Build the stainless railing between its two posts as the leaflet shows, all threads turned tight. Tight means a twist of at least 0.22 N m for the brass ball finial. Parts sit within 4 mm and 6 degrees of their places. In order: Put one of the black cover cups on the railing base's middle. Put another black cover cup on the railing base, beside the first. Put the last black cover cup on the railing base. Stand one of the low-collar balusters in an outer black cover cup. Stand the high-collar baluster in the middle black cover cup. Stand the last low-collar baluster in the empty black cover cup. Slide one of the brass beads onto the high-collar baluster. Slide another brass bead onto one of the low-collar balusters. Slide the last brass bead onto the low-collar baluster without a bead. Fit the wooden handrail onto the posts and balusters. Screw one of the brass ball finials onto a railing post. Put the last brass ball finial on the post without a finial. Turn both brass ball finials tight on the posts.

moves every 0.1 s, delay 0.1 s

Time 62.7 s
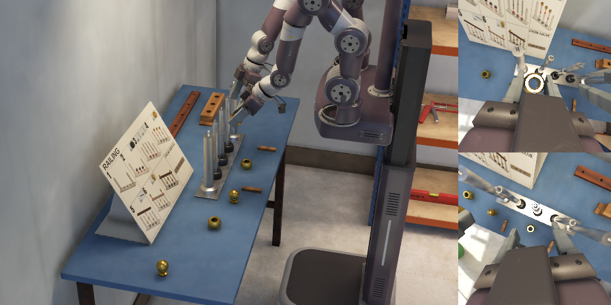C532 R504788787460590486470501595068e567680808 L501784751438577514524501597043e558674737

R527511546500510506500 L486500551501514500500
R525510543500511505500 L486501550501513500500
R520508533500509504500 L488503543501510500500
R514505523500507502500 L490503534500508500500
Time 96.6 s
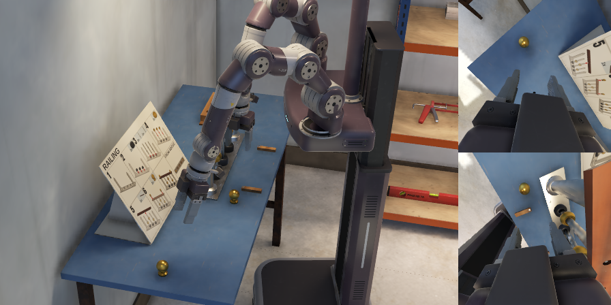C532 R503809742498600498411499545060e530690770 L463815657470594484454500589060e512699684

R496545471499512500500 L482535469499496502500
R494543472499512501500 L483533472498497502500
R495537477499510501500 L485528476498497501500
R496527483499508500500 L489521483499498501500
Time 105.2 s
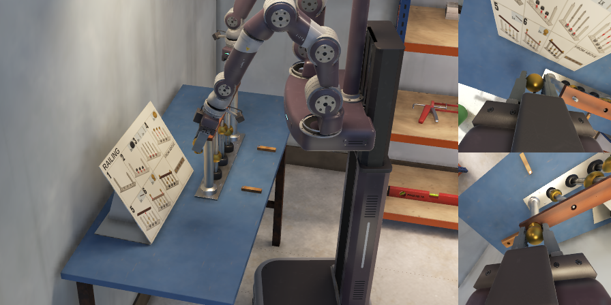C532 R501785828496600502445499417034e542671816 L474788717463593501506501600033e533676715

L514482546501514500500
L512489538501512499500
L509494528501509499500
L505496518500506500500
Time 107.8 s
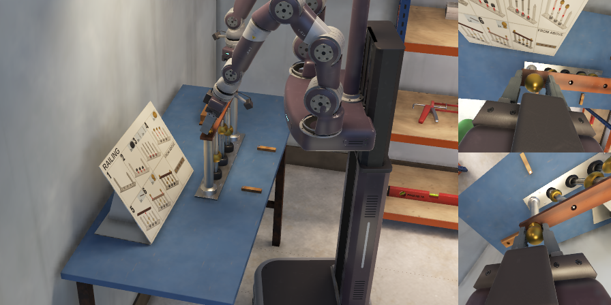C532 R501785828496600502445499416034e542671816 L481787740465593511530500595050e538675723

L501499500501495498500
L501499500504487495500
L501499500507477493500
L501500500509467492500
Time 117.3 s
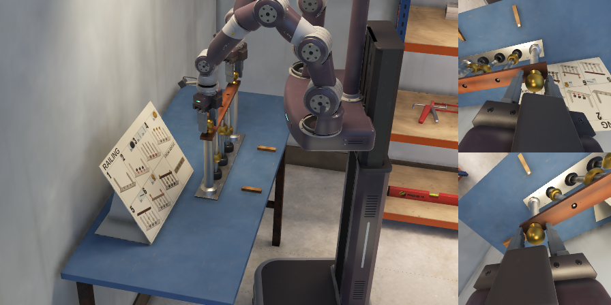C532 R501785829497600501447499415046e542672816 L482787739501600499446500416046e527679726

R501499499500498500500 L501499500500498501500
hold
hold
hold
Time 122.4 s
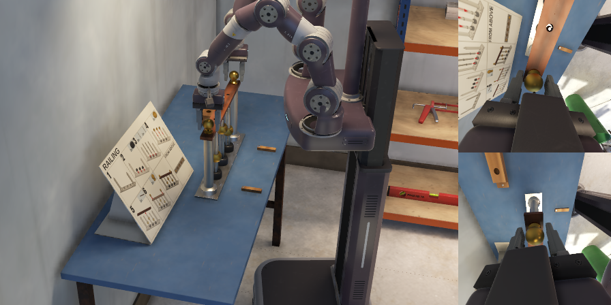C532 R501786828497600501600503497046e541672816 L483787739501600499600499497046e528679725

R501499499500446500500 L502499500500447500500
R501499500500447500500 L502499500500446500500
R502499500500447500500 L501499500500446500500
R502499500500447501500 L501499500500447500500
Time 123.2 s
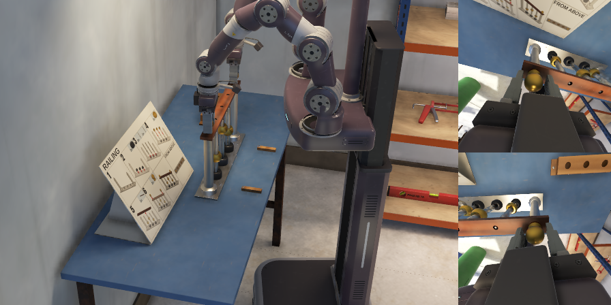C532 R501786828497600501502499600046e542672816 L483787739501600499503501600046e528679726

R501499500500447500500 L501500500500446501500
R502500500500446500500 L501499500500447501500
R502500499500446501500 L500499500500447500500
R501499499500447501500 L500499500501447500500
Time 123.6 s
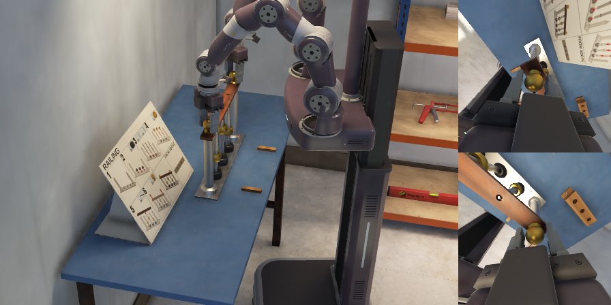C532 R501786828497600501431497572046e542672816 L482787740501600499431501572046e528679726

R501499500501447500500 L501499499501447500500
R501499500501447500500 L501499499500446500500
R501499500500447500500 L500499499500446500500
R501499500500447500500 L500499499500447500500
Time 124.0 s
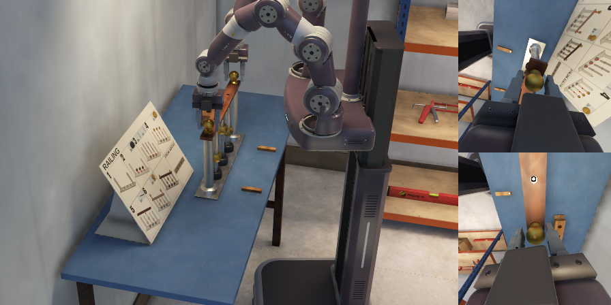C532 R501786828497600502400497502046e542672816 L482787740501600500400501502046e527679726

R501499500500446501500 L501499499500447500500
R501499499500446501500 L501500499500447500500
R501499499500450500500 L501500499500450500500
R501499499500468500500 L501499499500468500500
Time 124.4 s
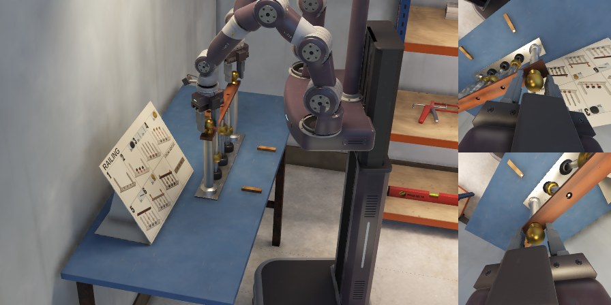C532 R501786828496600501428498430046e542672816 L482787739501600500428501431046e527679726

L501499499500488501500
hold
hold
R501499500500510500460 L501499500500510500460
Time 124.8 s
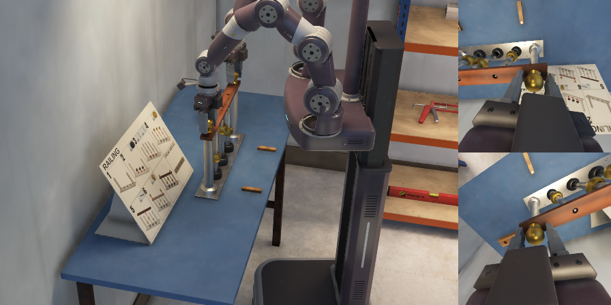C532 R501786828497600501451500413046e542672816 L482787739500600500451500413046e527679725

R501499500500521500460 L501499500500522500460
R501499500500536500460 L501499500500536500464
R502499500500547500490 L501499500500547500500
R502499500500553500490 L501499500499553500500
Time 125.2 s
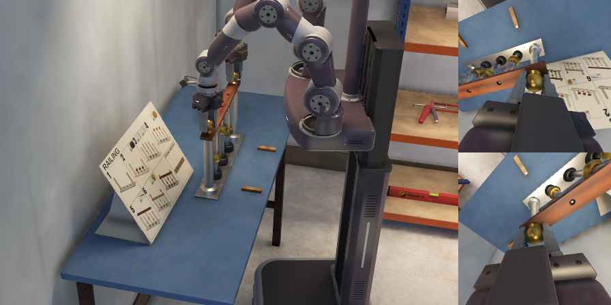C532 R501786828496600501428498431034e542672816 L482787739501600500427500431034e527679726

R502499500500554500490 L501499500500554500500
R502499500500554500500 L501499500500554500500
R502499500500554500500 L501499500500554500500
R502500500500554500500 L501499500500554500500
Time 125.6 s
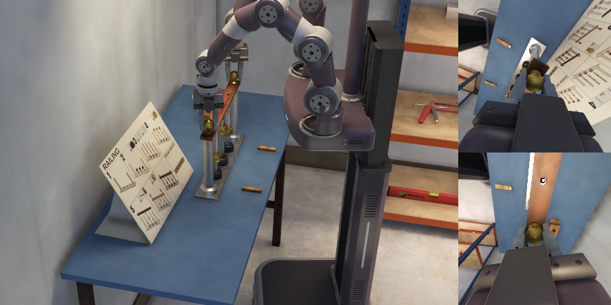C532 R501786828496600502400496502034e542672816 L482787739501600499400501501034e527679726

R502500500500554500500 L501499500500555500500
R502500500499554500500 L501499500500555500500
R502500500499554500500 L501499500500554500500
R502500500500554500500 L501499500500554500500
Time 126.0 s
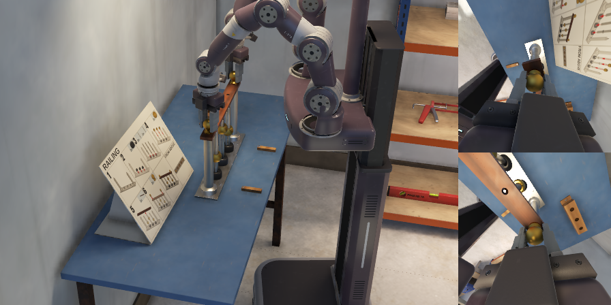C532 R501786828496600502431496572034e542672816 L482787739501600499431501572034e527679726

R502500500500554499500 L502499500500554500500
R502500499499554499500 L502499500500554500500
R502500499499553500500 L502499500500554500500
R502500499499554500500 L502499500500554500500
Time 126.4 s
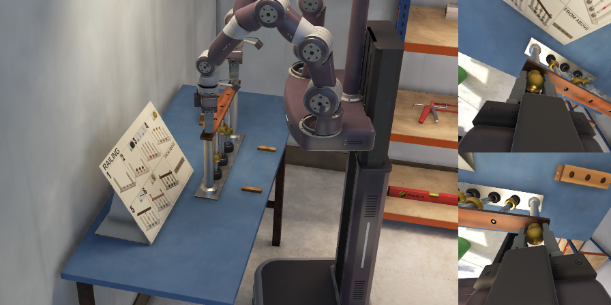C532 R501786828497600502503498600034e542672816 L483787739501600499502501600034e528679726

R502500499499554500500 L502499500500554500500
R502500499499553500500 L502499500500554500500
R502500499499554500500 L501499500500554500500
R502500500500554500500 L501499500500553500500
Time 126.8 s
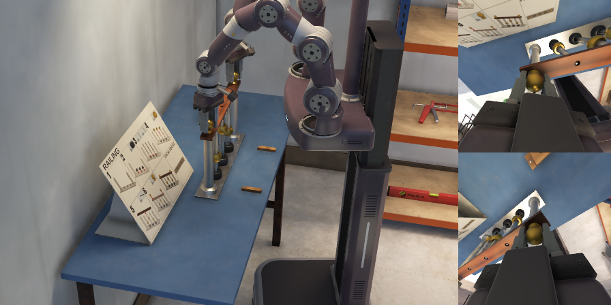C532 R501786828497600502572501569034e542672816 L482787739501600499573500569034e528679726

R502500500500554500500 L501499500500554500500
R502500500500554500500 L501499500500554500500
R502500500500553500500 L501499500500554500500
R502500500500553500500 L501499500500554500500
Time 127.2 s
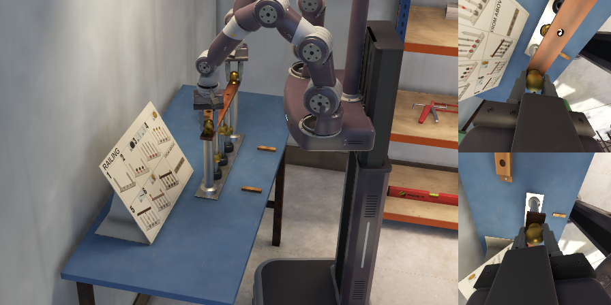C532 R501786828497600502600503497034e541672816 L482787739501600499600499497034e528679726

R502500500500554500500 L501499500500553500500
R502500500500554500500 L501499500500553500500
R502500500500550500500 L501500500500550500500
R502500500500532500500 L502499500500532500500
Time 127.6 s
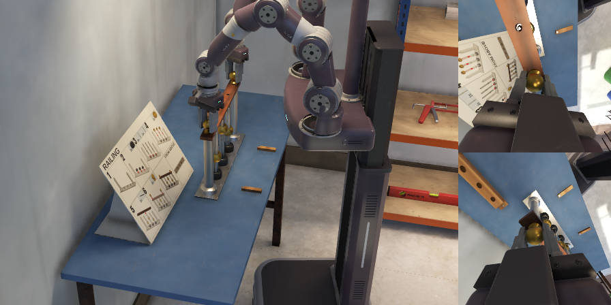C532 R501786828497600501568503427034e542672816 L482787739501600499569499427034e527679726

L502499499500512500500
hold
hold
R502500500500490500512 L502499499500490500512
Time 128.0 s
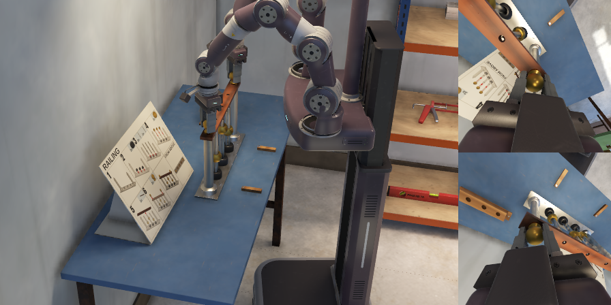C532 R501786828497600501545503411034e542672816 L482787739501600500545499411034e527679726

R502500500500478500500 L502499499500478500500
R502500500500464500500 L502499499500463500500
R500499500500453500500 L501499500500452500500
R500499499500447500500 L501500500500448500500
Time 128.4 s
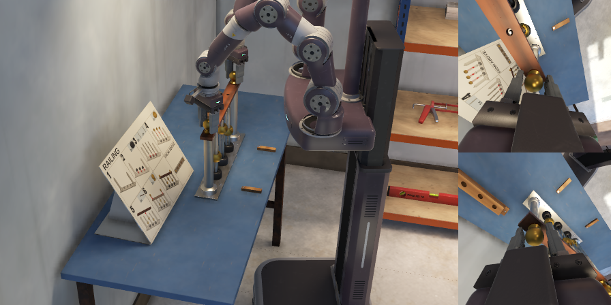C532 R501786828497600501569503428046e541672816 L482787739501600499570499428046e527679725

R500499499500446501500 L501500500500447500500
R501499499500446501500 L502499499500447500500
R502499500500446500500 L502499500500446500500
R502499500500446500500 L502499500500446500500
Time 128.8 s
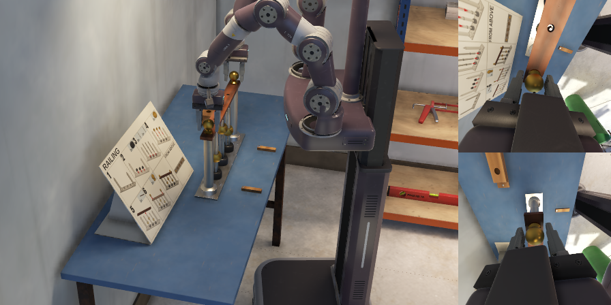C532 R501786828496600501600504497046e542672816 L482787739501600499600499497046e527679725

R501499500500447500500 L502499500500447500500
R501499499500447500500 L501499500500447500500
R501499499500447500500 L501499500500447500500
R501499499500446500500 L501499501500446500500
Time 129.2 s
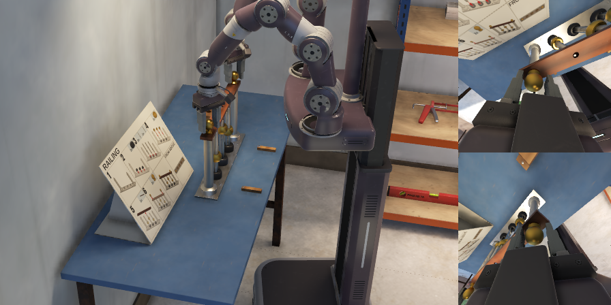C532 R501786828497600501572502569046e542672816 L483787739501600499572500569046e528679726

R501499500500446500500 L501499501500446500500
R501499500500447501500 L501500500500447500500
R501499500500447501500 L501500500500447501500
R502499500501446500500 L501499500500446501500
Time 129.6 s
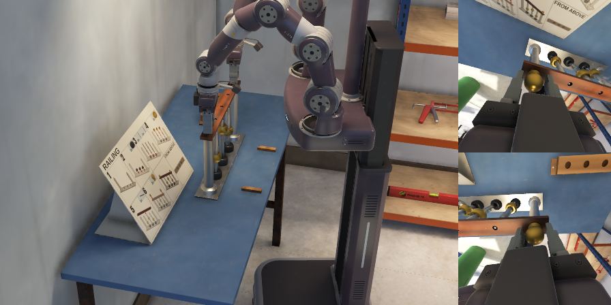C532 R501786828497600501502499600046e542672816 L483787739501600499502501600046e527679726

R502499500501446500500 L501499500501446500500
R501499499500446500500 L500499500501447500500
R501500499500447500500 L500499500500447500500
R501500500500447501500 L501499500500447500500
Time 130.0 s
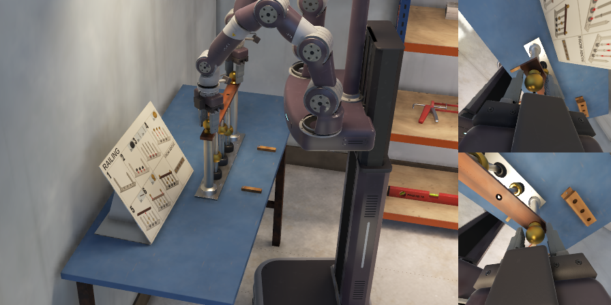C532 R501786828497600501430497572046e542672816 L482787740501600500431501572046e527680726

R501499500500446501500 L501499499500446500500
R501498500500446500500 L501499499500446500500
R501499500500446500500 L500499499500446500500
R501500500500447500500 L500500499500447500500
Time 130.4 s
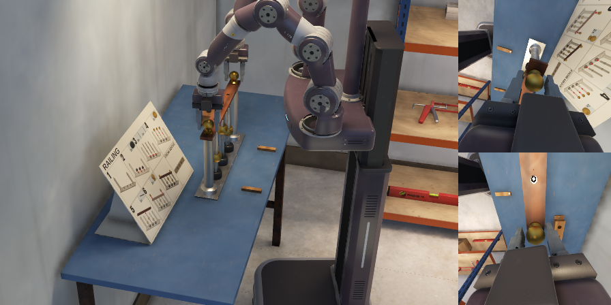C532 R501786828497600501400497501046e542672816 L482787740501600499400501502046e527680726

R501499499500447501500 L501500499500447501500
R501499499500446501500 L501499499500447501500
R501499500500450501500 L501499499500450500500
R501499500500468500500 L501499499500468500500
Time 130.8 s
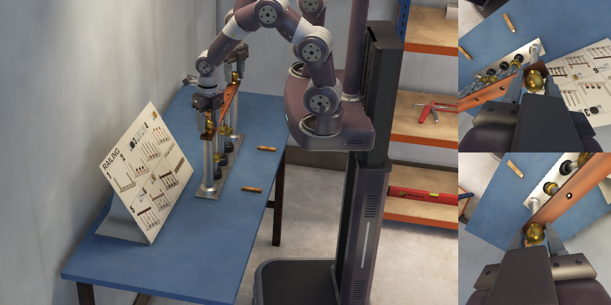C532 R501786828497600501429498430046e542672816 L482787739501600500428500431046e527680726

L501499499500488500500
L501499500
hold
R501499499500502501460 L501499500500502500460
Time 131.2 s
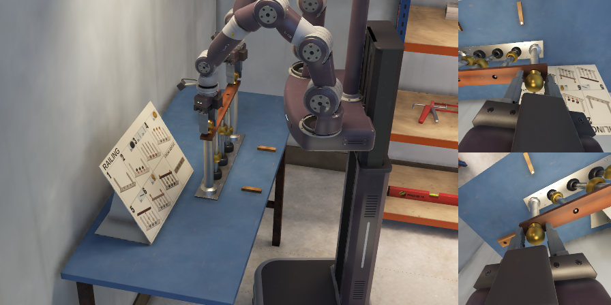C532 R501786828497600501451499413046e541672816 L482787739501600500451500413046e527680726

R501499499500510500460 L501499499500510500460
R502499500501520500466 L501499500500520500467
R502499500501535500500 L501499500500535500500
R502499500500547500500 L501499500500547501500
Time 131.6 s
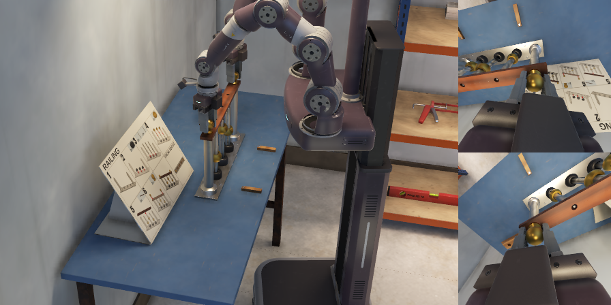C532 R501786828497600501439499421034e542672816 L482787739501600499439500421033e527680726

R502499500500553500500 L501499500500553501500
R502499500500554500500 L501500500500554500500
R502499500500554500500 L502500500500554500500
R502499500500554500500 L501500500500554500500
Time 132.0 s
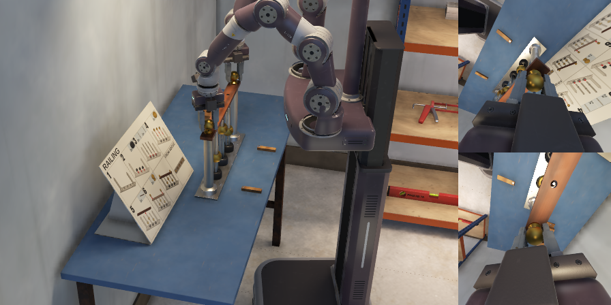C532 R501786828496600502402497481034e542672816 L482787739501600499402501482033e527680726

R502499500499554500500 L501500500500554500500
R502499500499554500500 L501500500500553500500
R502499500500554500500 L501500500500553500500
R502499500500554499500 L501500500500553500500
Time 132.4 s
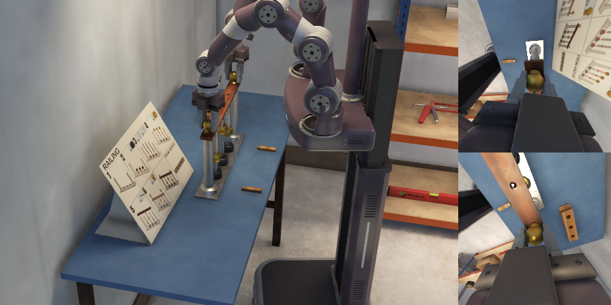C532 R501786828496600501418496556034e542672816 L482787739501600499418501557033e527680726

R502499500500554499500 L501500500500554500500
R502499500499554500500 L501500500500554500500
R502499500499554500500 L501500500500553500500
R502499500499554500500 L501500500500553500500
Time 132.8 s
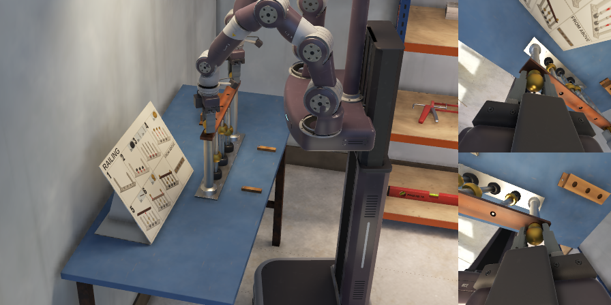C532 R501786828496600502482498598034e541672816 L483787739501600499483501599033e527680726

R502499500499554499500 L501500500500554500500
R502499499499554500500 L501500500500554500500
R502499499499554500500 L501500500500553500500
R502499500499554500500 L501500500500553500500
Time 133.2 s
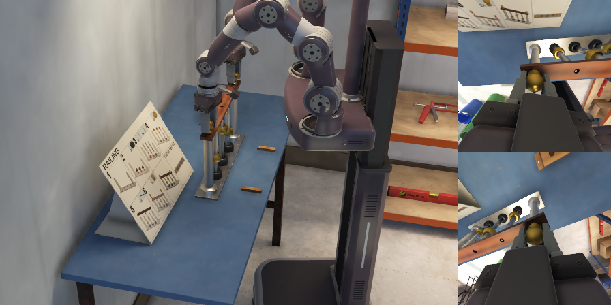C532 R501786828497600502557500582034e541672816 L483787739501600499557500582033e527680726

R502499500499554500500 L501500500500554500500
R502499500500554500500 L501500500500554500500
R502499500500554500500 L501500500500554500500
R502499500500553500500 L502500500500553500500
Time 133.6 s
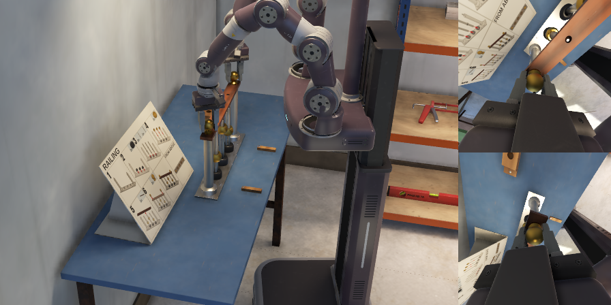C532 R501786828497600501598503517034e541672816 L482787739501600499599499517033e527680726

R502500500500553500500 L502500500500553500500
R502500500500554500500 L502500500500553500500
R502500500500554500500 L502500500500554500500
R502500500500550500500 L502500500500551500500
